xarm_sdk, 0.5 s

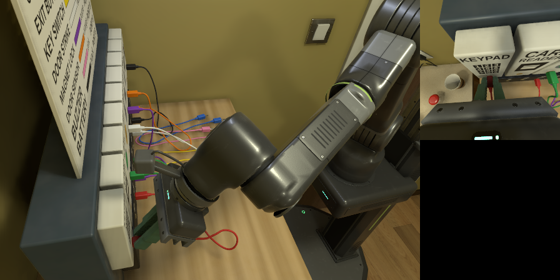R 751 232 199, 59 -4 -80, -7 -100 0, 13. Camera 746 486 643, -26 -69 -68, -96 29 7
arm.set_servo_cartesian([750.8, 231.9, 198.7, -179.8, -36.6, -3.9])
arm.set_gripper_position(98)

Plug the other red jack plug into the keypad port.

arm.set_servo_cartesian([750.4, 231.9, 198.6, -179.9, -36.5, -3.9])
arm.set_gripper_position(214)
